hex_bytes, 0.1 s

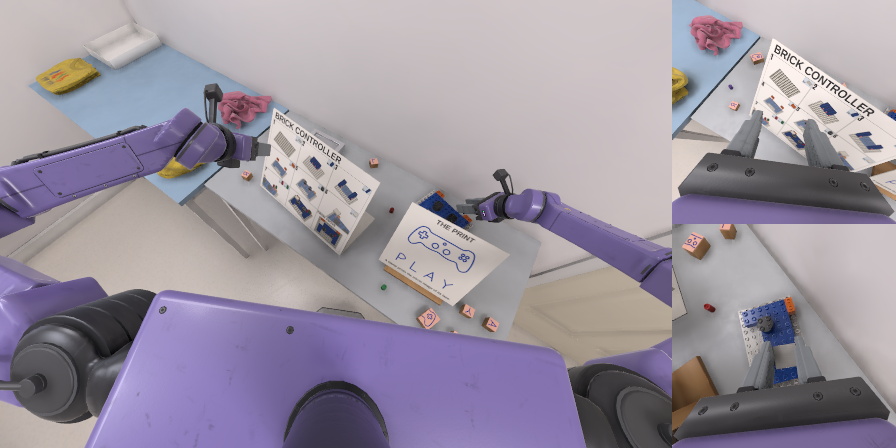R 423 664 389, -29 82 49, 87 1 50, 31. L -202 437 422, 17 75 64, 97 0 -26, 58. Base. Head 8 64. Camera 766, 0 90 44, 100 0 0

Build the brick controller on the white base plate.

80E81288081F7F57DDC7B80080080080080080061B800800800800800
